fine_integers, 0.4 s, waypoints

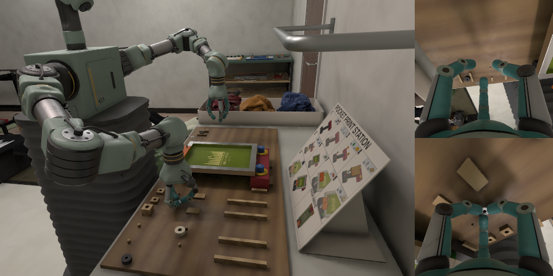R 407 -193 22, 1 0 -100, -95 -30 -1, 12, tips 0 -12 132, 13 7 133, -13 7 132. L 456 292 141, 0 0 -100, 34 -94 0, 36, tips 0 26 146, 22 -13 147, -22 -13 146. Base. Camera 661 -829 521, -21 90 -39, 98 21 -6
40739,-19300,2168,-25305,18535,-44,1173,0,-1174,13224,1303,711,13263,-1317,718,13239,45647,29226,14098,30933,5441,24,3571,0,2622,14609,2231,-1261,14705,-2212,-1313,14606,0,0,0

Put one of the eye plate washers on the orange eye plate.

39303,-12568,9731,-22111,22240,-62,0,0,-890,12997,796,421,12936,-781,460,12924,45604,29236,14120,30925,5441,29,3591,0,2589,14607,2235,-1274,14700,-2168,-1288,14603,-5,-20,-3
